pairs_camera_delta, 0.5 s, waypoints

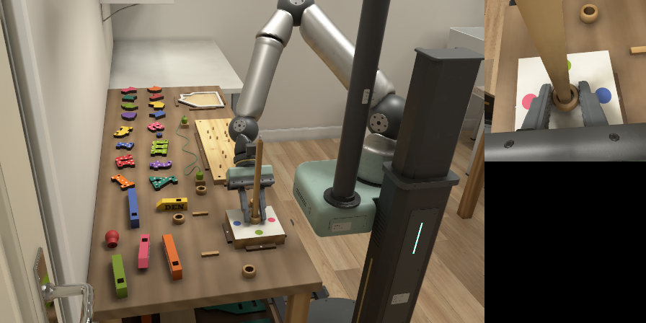R 30 132 1090, 12 95 -27, -98 7 -21, 30. Base. Camera 679, 4 -88 -48

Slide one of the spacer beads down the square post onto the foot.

position x=+0 y=+1 z=+1 grip=+19 | base forward=+0 left=+0 turn_left=+0.0
